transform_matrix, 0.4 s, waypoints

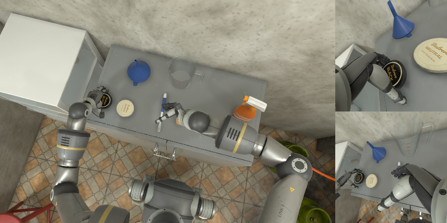R 525 146 169, -33 80 -51, 80 -4 -59, 81, tips 13 -10 103, 18 89 104, 3 90 105, -11 90 102, -24 88 86. L 545 432 20, 1 -10 -99, -100 -9 0, 81, tips 12 17 100, 17 -95 101, 3 -95 102, -11 -95 99, -23 -93 82. Camera 331 70 1064, 23 6 -97, 25 -97 0
right matrix: 0.495 0.804 -0.330 0.525 0.603 -0.044 0.797 0.146 0.626 -0.594 -0.506 0.169; gripper: 0.081; thumb: 0.013 -0.010 0.103; index: 0.018 0.089 0.104; middle: 0.003 0.090 0.105; ring: -0.011 0.090 0.102; little: -0.024 0.088 0.086
left matrix: 0.089 -0.996 0.009 0.545 -0.991 -0.089 -0.103 0.432 0.104 0.001 -0.995 0.020; gripper: 0.081; thumb: 0.012 0.017 0.100; index: 0.017 -0.095 0.101; middle: 0.003 -0.095 0.102; ring: -0.011 -0.095 0.099; little: -0.023 -0.093 0.082

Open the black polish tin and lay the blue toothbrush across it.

right matrix: 0.495 0.803 -0.330 0.525 0.603 -0.044 0.797 0.146 0.625 -0.594 -0.506 0.169
left matrix: 0.089 -0.996 0.009 0.545 -0.991 -0.089 -0.103 0.432 0.103 0.000 -0.995 0.021; gripper: 0.073; thumb: 0.016 -0.005 0.105; index: 0.018 -0.094 0.102; middle: 0.003 -0.085 0.105; ring: -0.011 -0.083 0.102; little: -0.024 -0.093 0.082
